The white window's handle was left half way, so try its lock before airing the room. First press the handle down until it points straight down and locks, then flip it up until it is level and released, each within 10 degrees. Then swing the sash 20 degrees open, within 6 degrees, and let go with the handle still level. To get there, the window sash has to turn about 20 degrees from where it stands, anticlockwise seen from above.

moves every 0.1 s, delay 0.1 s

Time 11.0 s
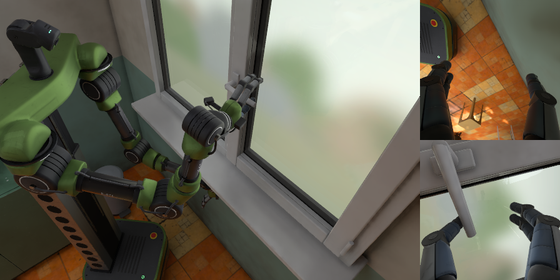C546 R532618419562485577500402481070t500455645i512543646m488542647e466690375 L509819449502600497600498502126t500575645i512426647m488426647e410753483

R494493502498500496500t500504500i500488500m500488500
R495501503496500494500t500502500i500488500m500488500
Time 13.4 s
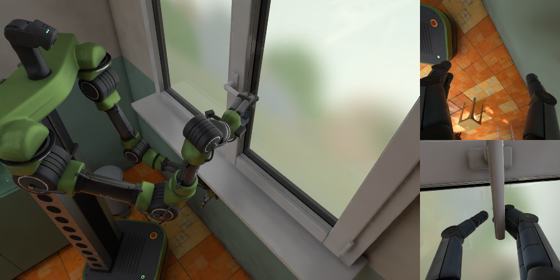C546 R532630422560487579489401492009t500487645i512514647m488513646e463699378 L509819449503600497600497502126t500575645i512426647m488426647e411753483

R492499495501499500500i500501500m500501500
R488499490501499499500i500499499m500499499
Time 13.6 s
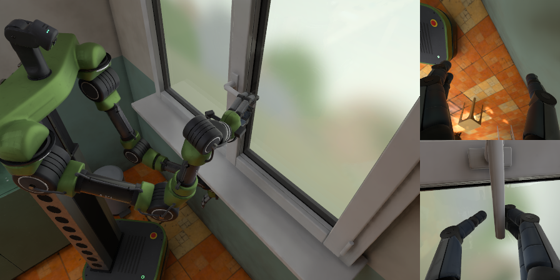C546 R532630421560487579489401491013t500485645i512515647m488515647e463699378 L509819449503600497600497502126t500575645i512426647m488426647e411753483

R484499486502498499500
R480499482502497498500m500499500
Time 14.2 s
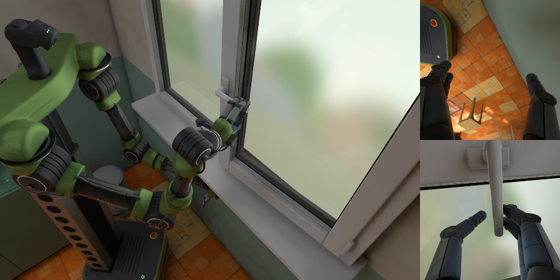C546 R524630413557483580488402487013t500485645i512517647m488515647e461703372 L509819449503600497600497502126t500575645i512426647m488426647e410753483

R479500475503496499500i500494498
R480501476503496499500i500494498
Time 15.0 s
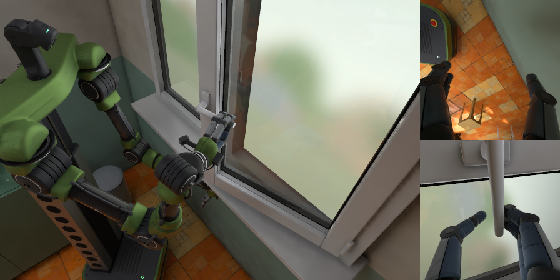C546 R513630399552477582487403481012t500485645i512514646m488514647e456707358 L509819449503600497600497502126t500575645i512426647m488426647e411753483

R490501486502498499500
R492500489
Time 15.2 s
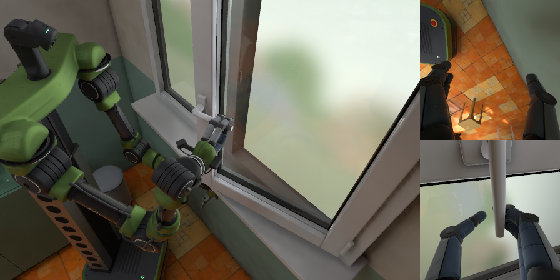C546 R512630396551476582487403480011t500485645i512513646m488514646e455708356 L509819449503600497600497502126t500575645i512426647m488426647e411753483

R494500491i500496499
R495500494501499500500
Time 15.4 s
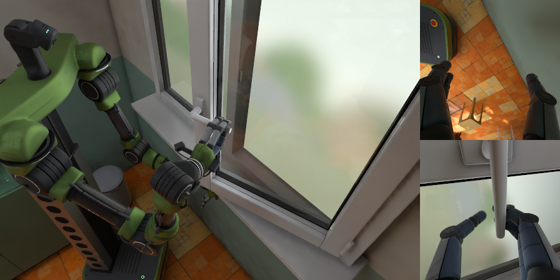C546 R511630394551475583487403479011t500485645i512513646m488514646e454708355 L509819449503600497600497502126t500575645i512426647m488426647e411753483

R496500496 L499499501
Ri500497499
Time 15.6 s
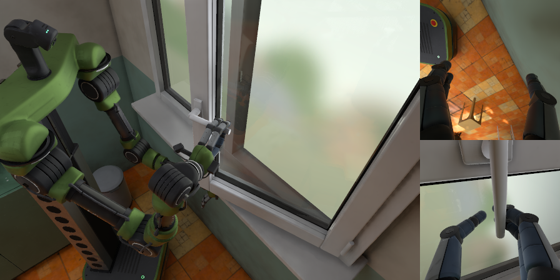C546 R510630393550475583487403478011t500485645i512513646m488514646e453708354 L509819449503600497600497502126t500575645i512426647m488426647e411753483

hold
hold
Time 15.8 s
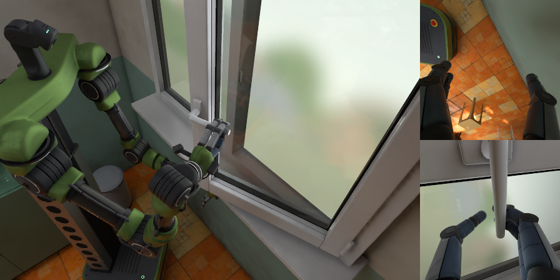C546 R510630393550475583487403478011t500485645i512513646m488514646e453708353 L509819449503600497600497502126t500575645i512426647m488426647e411753483

Ri500498499
hold
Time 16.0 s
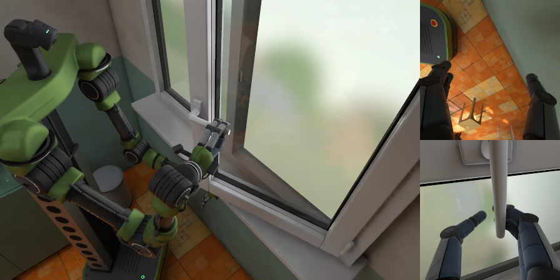C546 R510630393550475583487403478011t500485645i512513646m488514646e453708353 L509819449503600497600497502126t500575645i512426647m488426647e410753483

hold
R499497500t500491500i500508500m500508500
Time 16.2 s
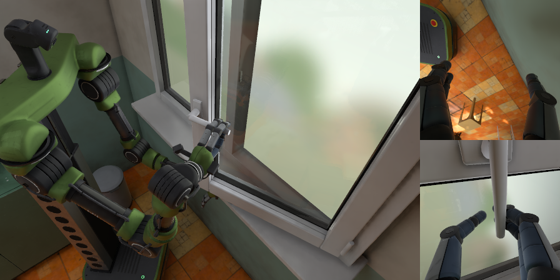C546 R510630393550475583487403478011t500485645i512513646m488514646e453708353 L509819449503600497600497502126t500575645i512426647m488426647e410753483

R499494500t500483500i500518500m500519500
R499491500t500476500i500530499m500528499
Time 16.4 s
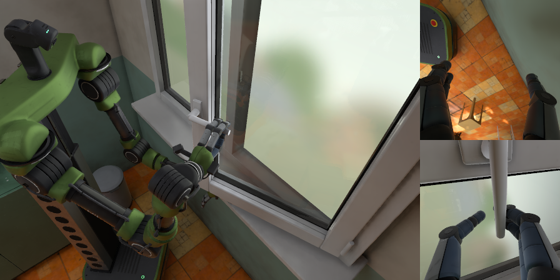C546 R510630393550475583487403478019t500481645i512516646m488518646e453708353 L509819449503600497600497502126t500575645i512426647m488426647e410753483

R498490501t500481500i500522500m500521500
Ri500512500m500511500
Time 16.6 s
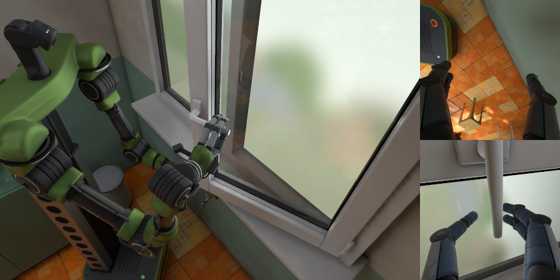C546 R510629392550474583487403478051t500466646i512534646m488535646e453707353 L509819449503600497600497502126t500575645i512426647m488426647e410753483

R498495502
hold
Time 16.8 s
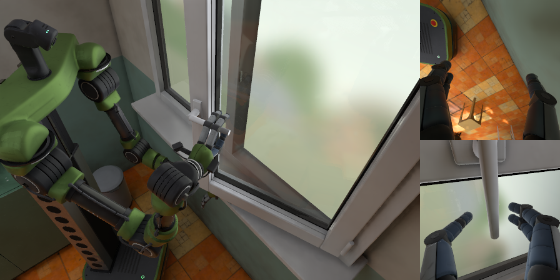C546 R510627392550474583487403478064t500459645i512540646m488541647e454706352 L509819449503600497600497502126t500575645i512426647m488426647e410753483

hold
hold
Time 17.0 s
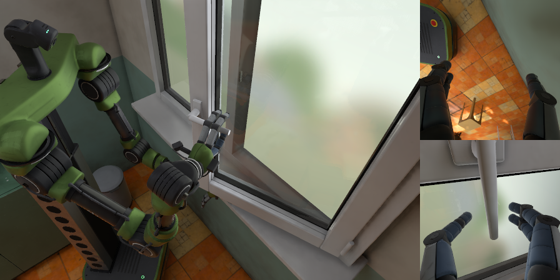C546 R510627393550474583487403478065t500459645i512540646m488541647e454706352 L509819449503600497600497502126t500575645i512426647m488426647e410753483

hold
hold
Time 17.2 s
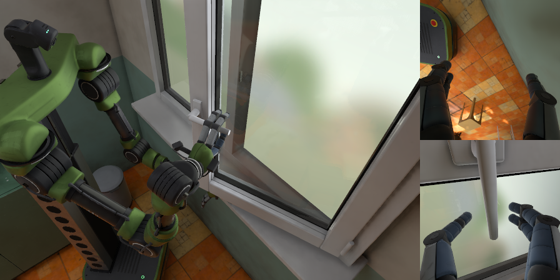C546 R510627393550474583487403478065t500459645i512540646m488541647e454706352 L509819449503600497600497502126t500575645i512426647m488426647e410753483

hold
R498499502
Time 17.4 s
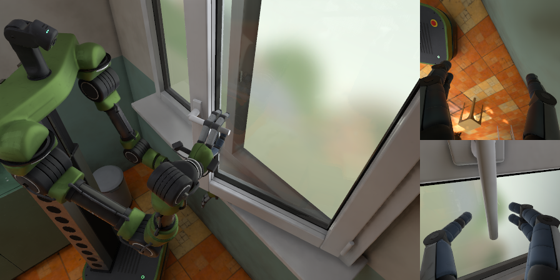C546 R510627393550474583487403478065t500459645i512540646m488541647e454706352 L509819449503600497600497502126t500575645i512426647m488426647e410753483

hold
hold
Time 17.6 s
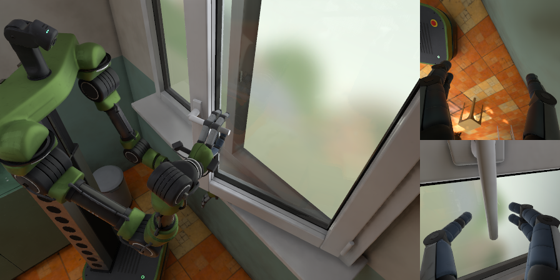C546 R510627393550474583487403478065t500459645i512540646m488541647e454706352 L509819449503600497600497502126t500575645i512426647m488426647e410753483

R494499494501500499500
R489500485502500499500
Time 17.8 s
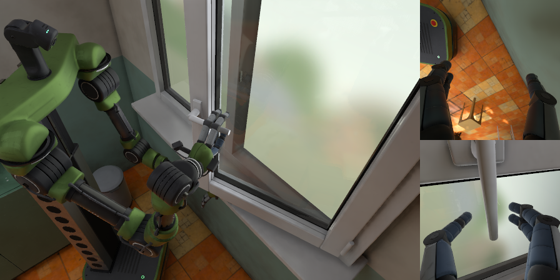C546 R510627393550474583487403478065t500459645i512540646m488541647e454706352 L509819449503600497600497502126t500575645i512426647m488426647e410753483

R482500473503500498500
R476501463505500497500
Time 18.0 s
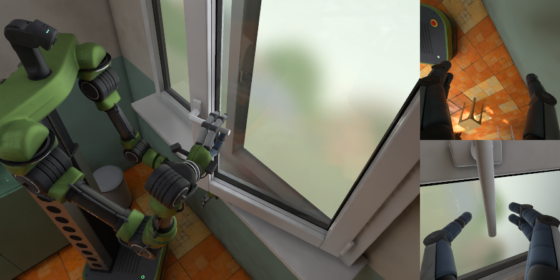C546 R508627390550473582486404477065t500459645i512540646m488541647e453706351 L509819449503600497600498502126t500575645i512426647m488426647e410753483

R472504456507500496500
R470508453509500494500
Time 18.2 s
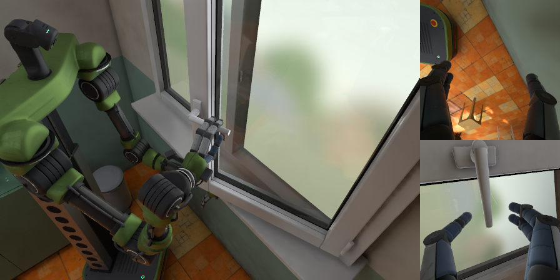C546 R505627384550470582485405474065t500459645i512540646m488541647e451708347 L509819449503600497600497502126t500575645i512426647m488426647e410753483

R471511455509499494500
R474511460509499494500
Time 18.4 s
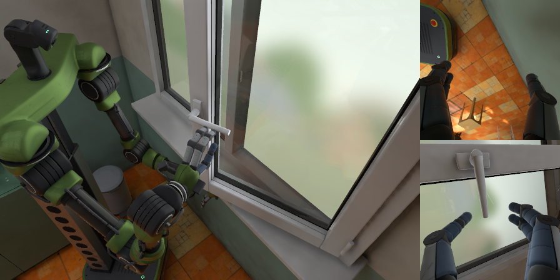C546 R500629376549465580482406470065t500459645i512540646m488541647e446711343 L509819449503600497600497502126t500575645i512426647m488426647e410753483

R479510470508499495500
R485508479506500496500
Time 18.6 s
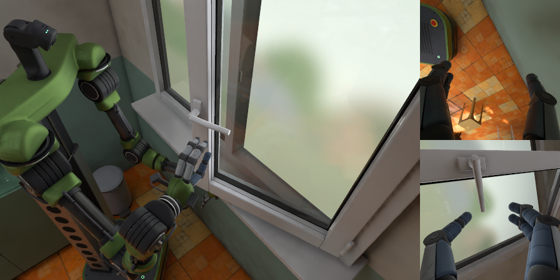C546 R496630370547460578479408465065t500459645i512540646m488541647e441715339 L509819448503600497600497502126t500575645i512426647m488426647e410753483

R490505488504500497500
hold
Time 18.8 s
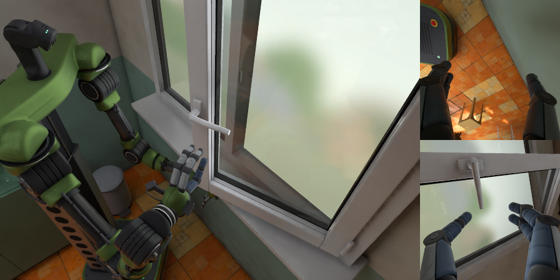C546 R494632366546456577478410462065t500459645i512540646m488541647e437719338 L509819448503600497600497502126t500575645i512426647m488426647e410753483

hold
hold
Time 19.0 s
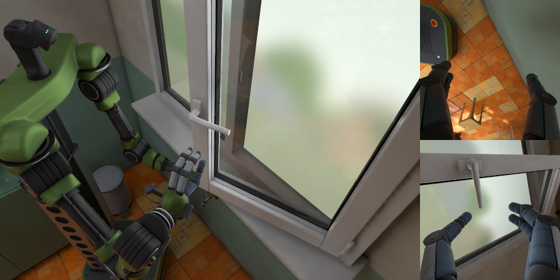C546 R493632365546455577477411461065t500459645i512540646m488541647e435720337 L509819449503600497600497502126t500575645i512426647m488426647e411753483

hold
hold
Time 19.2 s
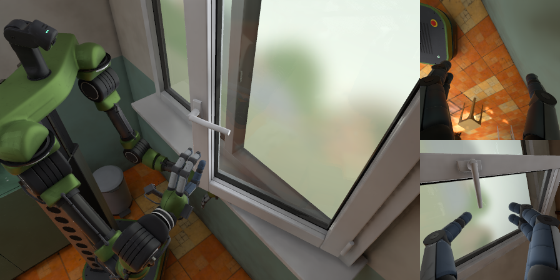C546 R493632365546455576477411461065t500459645i512540646m488541647e435720337 L509819449503600497600497502126t500575645i512426647m488426647e411753483

hold
hold
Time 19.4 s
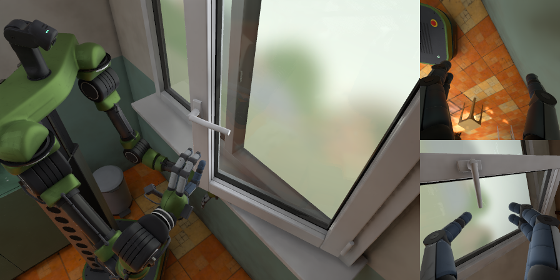C546 R493632365546455576477411461065t500459645i512540646m488541647e435720337 L509819449503600497600497502126t500575645i512426647m488426647e411753483

hold
hold
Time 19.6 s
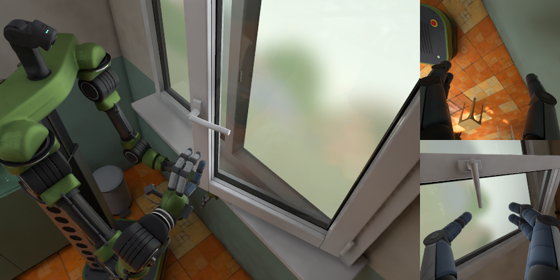C546 R493632365546455576477411461065t500459645i512540646m488541647e435720337 L509819449503600497600497502126t500575645i512426647m488426647e411753483

hold
hold
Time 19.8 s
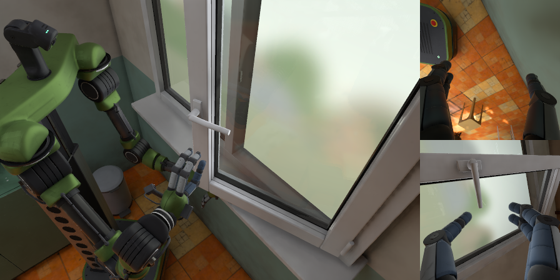C546 R493632365546455576477411461065t500459645i512540646m488541647e435720337 L509819449503600497600497502126t500575645i512426647m488426647e411753483

hold
hold
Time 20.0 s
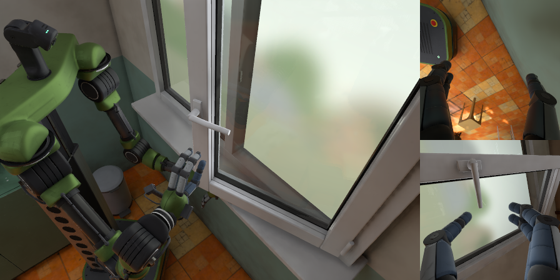C546 R493632365546455576477411461065t500459645i512540646m488541647e435720337 L509819449503600497600497502126t500575645i512426647m488426647e411753483

hold
hold
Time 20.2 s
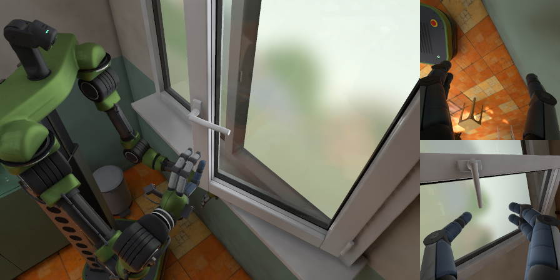C546 R493632365546455576477411461065t500459645i512540646m488541647e435720337 L509819449503600497600497502126t500575645i512426647m488426647e411753483

hold
hold
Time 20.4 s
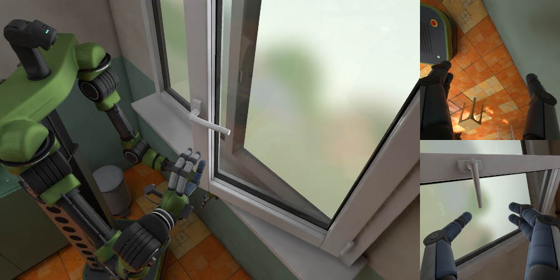C546 R493632365546455576477411461065t500459645i512540646m488541647e435720337 L509819449503600497600497502126t500575645i512426647m488426647e411753483

done
